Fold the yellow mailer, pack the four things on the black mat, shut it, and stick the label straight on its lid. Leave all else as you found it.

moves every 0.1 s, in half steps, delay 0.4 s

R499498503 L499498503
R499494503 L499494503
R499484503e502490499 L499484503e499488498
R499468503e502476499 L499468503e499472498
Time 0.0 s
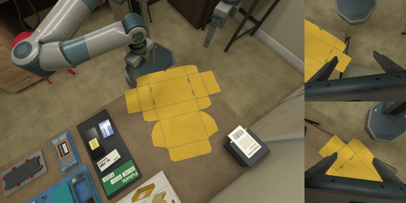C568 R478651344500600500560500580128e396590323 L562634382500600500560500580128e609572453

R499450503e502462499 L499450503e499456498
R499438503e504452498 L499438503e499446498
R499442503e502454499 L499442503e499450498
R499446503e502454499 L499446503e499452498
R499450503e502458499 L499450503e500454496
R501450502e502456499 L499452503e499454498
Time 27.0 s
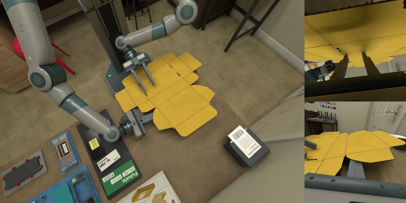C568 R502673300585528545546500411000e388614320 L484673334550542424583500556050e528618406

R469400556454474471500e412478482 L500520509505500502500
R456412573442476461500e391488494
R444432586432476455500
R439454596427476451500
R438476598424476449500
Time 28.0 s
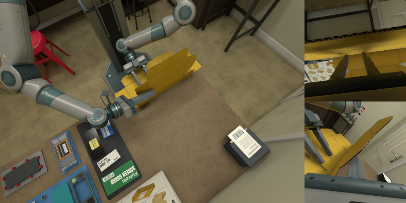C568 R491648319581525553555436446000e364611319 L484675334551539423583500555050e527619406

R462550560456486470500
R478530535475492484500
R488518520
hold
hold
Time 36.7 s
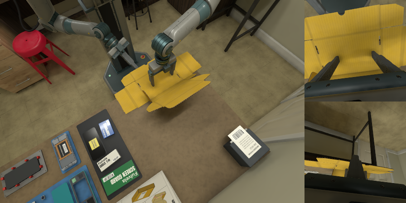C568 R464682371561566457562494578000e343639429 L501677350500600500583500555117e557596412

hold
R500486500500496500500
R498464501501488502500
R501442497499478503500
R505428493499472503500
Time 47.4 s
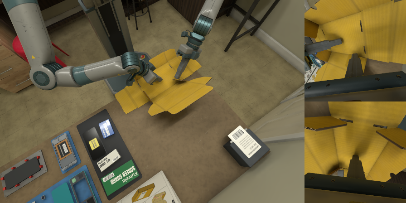C568 R499676349544587520446508584000e385618323 L522670350462579452570559540000e576593460

L481516639
L452518641
L427522629e493470586
L412524610
L398522568
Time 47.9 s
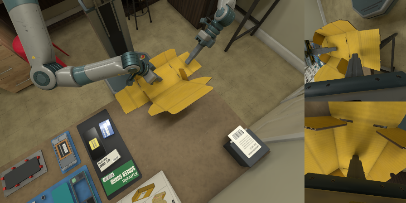C568 R499676349544588520446508584000e385618323 L536670371446574460562567541000e578588479

L392518523
L425500484
L472480461
L513464445
L526458435
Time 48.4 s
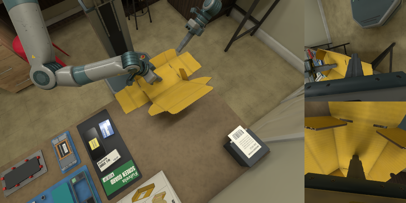C568 R499676349544588520446508584000e385618323 L523674397444573462561568541000e577583495

L519458428501500502500
L505464422504502503500
L485470419505502502500
L472478420508502498500
L455492427512502493500e498524401
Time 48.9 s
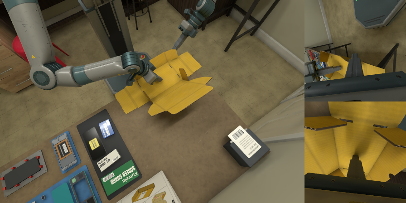C568 R499676349544588520446508584000e385618323 L517671391444573462561568541000e577586490

L444504435516504491500e495526395
L434518452518504490500
L430528468518504490500
L433534487516504491500
L439534502514502492500
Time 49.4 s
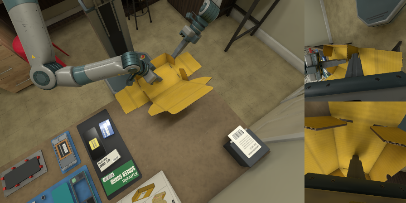C568 R499676349544588520446508584000e385618323 L516666378443574465561567543000e578590476

L456526508
hold
hold
hold
L494502501500502500500
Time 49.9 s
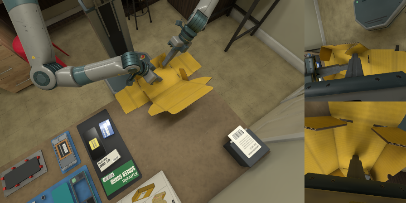C568 R499676349544587520446508584000e385618323 L502671370447581476566557548000e575595459

hold
hold
L495500498500500500500
hold
hold
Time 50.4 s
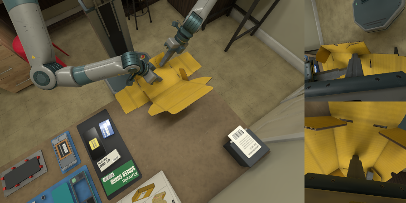C568 R499676349544588520446508584000e385618323 L500673371448583478567555550000e574597458

hold
L532482505492498507500
L569466510483496511500
L604460523477494513500
R498514501 L616470532475494514500
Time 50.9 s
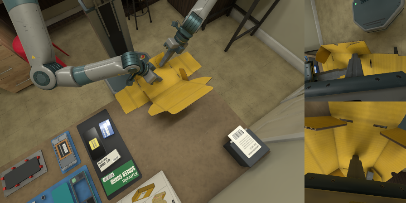C568 R499676349544588520446508584000e385618323 L499673371449583479568555550000e574597457

R498496501 L619490533478496510500
R496474500499500503529 L620512527482496510500
R479450491498498508500 L610528517485496506500
R459428479499498514540 L594536510489496504500
R440418467497498520528 L567540506492498502500e492512507
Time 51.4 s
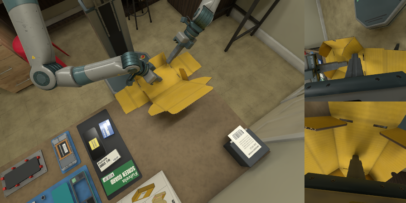C568 R499676349544587520446508584000e385618323 L511668373445578470563563545000e577591470

R430418461497498524536 L545540503
R420426455492498527500 L523530501
R412432448487500530529
R399442442481500531500
R397452438478502530500
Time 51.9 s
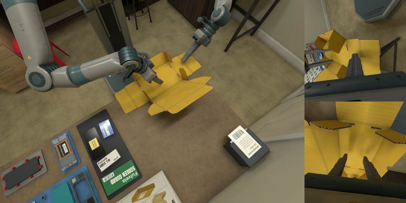C568 R496669347540590519445506583057e385613319 L531672377442572462559570541000e577590481

R421468452483500523500
R452482472490500515500
hold
hold
hold
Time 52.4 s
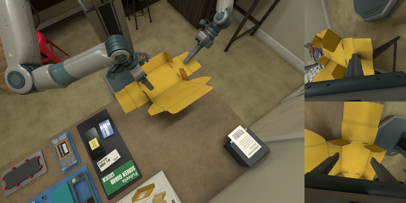C568 R478654336521597511444503583114e382601310 L535676377441570461558571539000e576591480

hold
hold
hold
hold
R498500501
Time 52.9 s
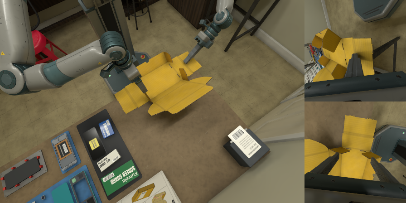C568 R472652332515599506444503583114e381598308 L535676377441570461558571539000e576591480

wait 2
R498516501500500500513
R496530502
R496538502
R498532501
R500524500
R500518500500500500478
R501520502497500499500
R503520501497500499471
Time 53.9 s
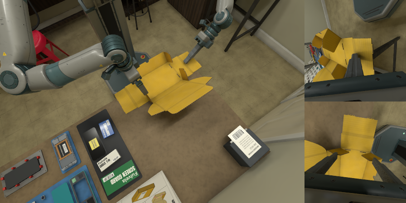C568 R472656333515599506444503583127e380599309 L535676377441570461558571539000e576591480

R501522502
R503520501497500499478
R501526502
R503526501498500501478 L503504505
R501532502 L511492524
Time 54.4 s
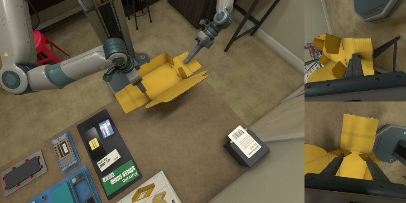C568 R472659332515599507444503583082e380601309 L535676377441570461558571539000e576591480

R502530499500500500479 L521478550
R500532500 L536478585
L545484606
R498518501 L554508610500500500500
L559524598
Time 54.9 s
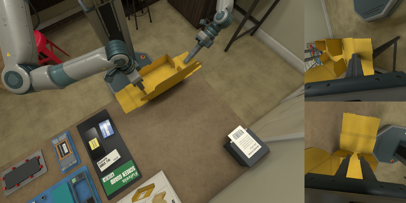C568 R473662332515599506444503583021e380602310 L536675378441570460558571539000e576591481

L544526567
L527516536
hold
hold
hold
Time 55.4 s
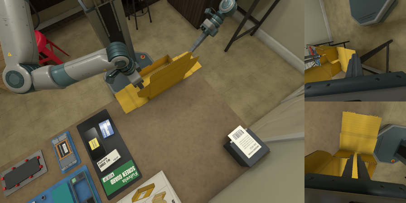C568 R473664333516599506444504583014e380603311 L545675398442571460559571540000e577583495

hold
L494520497
L490536494
L480538488e496526480
L475526484e498518480
L471508481
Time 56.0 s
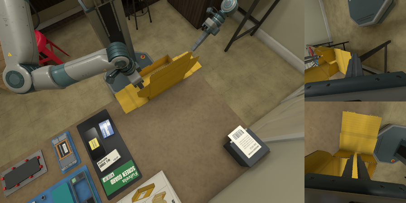C568 R473664333516599506444504583014e380603311 L548677400442571460559571540000e576583497

L469494481
L472470483
L479444487
L481424486
L474416482500500500510
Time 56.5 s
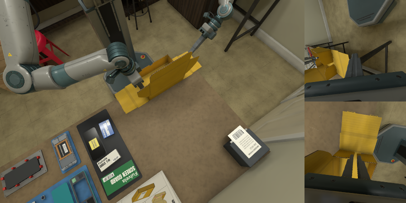C568 R473664333516599506444504583014e380603311 L544682398441571461559571540000e576587495

L471414480500500500506
L467416477501500502514
L466422471
L464430463498500501530
L466446446498500501500
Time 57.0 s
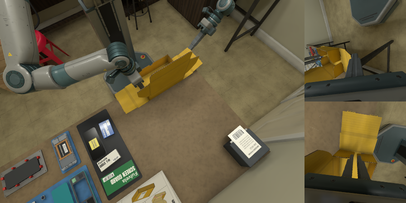C568 R474664333516599506444504583014e380603311 L540671395442571460559570540009e577582496

L468464433498500501517
L470482421e506524433
L471496415
L467500415
R495516498 L462502418
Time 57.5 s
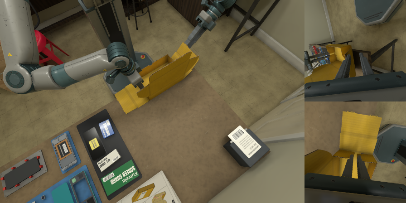C568 R473664333516599506444504583014e380603311 L534658389442571460559570540046e579578494

L450504427
L444506435501500497500
L441508448508500486500
L446510459516500475500
L458512470524500464500
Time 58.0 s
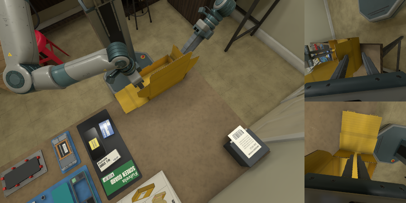C568 R474664333516599506444504583014e380603311 L528657373441571461558571540049e580583481

L470512478526500460500
L480514484529500457503
L485518490529500457500e491492393
L492530493529500457500
L496542497529500457495
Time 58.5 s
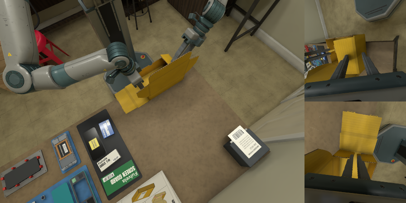C568 R473664333516599506444504583014e380603311 L518659364450580467566560545048e579587466

L497552499528500459500
L500558500526500460495
L500564500526500460500
L498564501525500463500
L498548501519500471500
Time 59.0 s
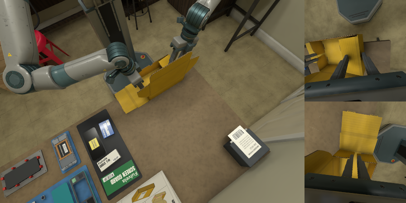C568 R473664333516599506444504583014e380603311 L516664362475595484579530553047e577586446

L500528504511500483484
L506514506
L508506510501500497490
L514502513500500500490
L515502515502500499490
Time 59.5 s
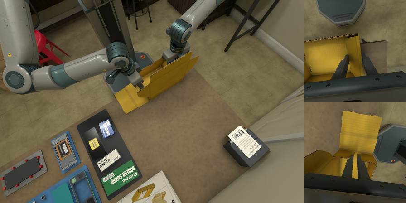C568 R473664332516599506444504583014e380603311 L517674362498600499583502556032e570590429

L515502515504500498490
L514502513503500496490
L511502512503500496491
L509504509502500499493
L506504506502500499495
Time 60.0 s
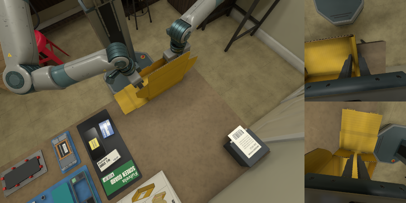C568 R473664332516598506444504583014e380603311 L518674363499600499583502556018e570590429

hold
hold
L506510506502500499508
L507516508
L507522508
L508526510502500499508
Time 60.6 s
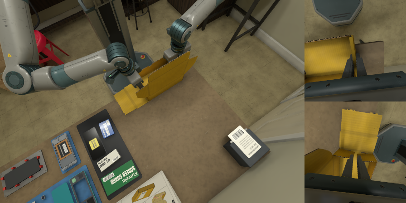C568 R473664332516598506444504583014e380603311 L519674364500600500583500556009e570590429

hold
hold
L508516510
hold
hold
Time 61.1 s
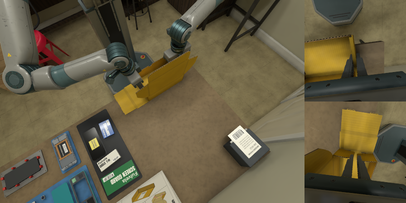C568 R473664332516598506444504583014e380603311 L519675364500600500583500556009e570590429

hold
R495484503498500505500 L508512510502500499490
R489458501498504505503
R473452501509524504497
R453460498521546497492
R434480496531566494500
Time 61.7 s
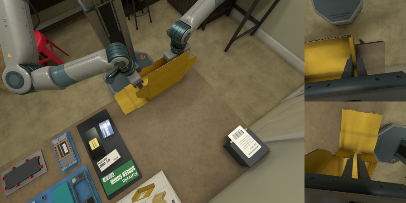C568 R473664332516598506444504583014e380603311 L519676364500600500583500556010e570591429

R424492494536576491490
R421498493538578490500
R422502491541578491500
R423512488544576492500
R422524484547576494500
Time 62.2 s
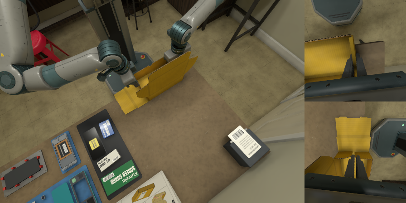C568 R467658332517598511461497592006e373602311 L519676364500600500583500556009e570591430

R420540480550574495500
R420552476553570496500
R418562472554568495500
R419568469557568496500
R419570469557568496500
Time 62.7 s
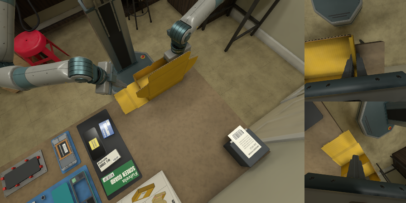C568 R452659330532591525511470595000e346601318 L519676364500600500583500556009e570591430

R423566472555566497500
R443548479539548497500
hold
R488510495
R499502498501504502500
